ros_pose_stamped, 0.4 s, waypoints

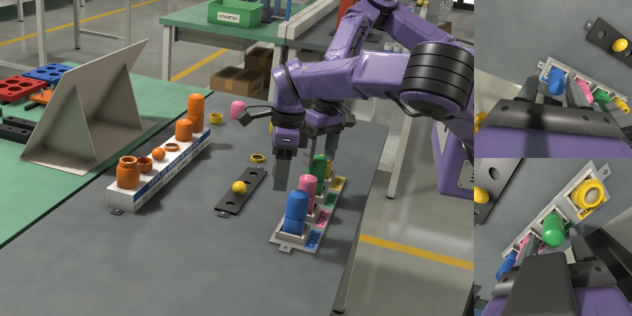R 394 1 115, 0 0 -100, -62 -79 0, 64. L 453 230 154, 0 0 -100, 21 -98 0, 52. Base. Camera 318 1276 682, 19 -88 -42, -96 -25 9
right_pose: {position: {x: 0.3943, y: 0.0012, z: 0.1146}, orientation: {x: -0.945, y: 0.327, z: -0.001, w: 0.001}}
right_gripper: {position: 0.0640}
left_pose: {position: {x: 0.4532, y: 0.2304, z: 0.1539}, orientation: {x: -0.995, y: -0.104, z: 0.002, w: 0.000}}
left_gripper: {position: 0.0516}
base: {forward: 0.0000, left: 0.0000, turn_left: 0.000}

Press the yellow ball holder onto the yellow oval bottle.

right_pose: {position: {x: 0.4343, y: -0.0424, z: 0.1648}, orientation: {x: -0.964, y: 0.266, z: -0.001, w: 0.002}}
right_gripper: {position: 0.0600}
left_pose: {position: {x: 0.4477, y: 0.1936, z: 0.1540}, orientation: {x: -0.995, y: -0.104, z: 0.002, w: 0.000}}
base: {forward: -0.0001, left: 0.0000, turn_left: 0.000}
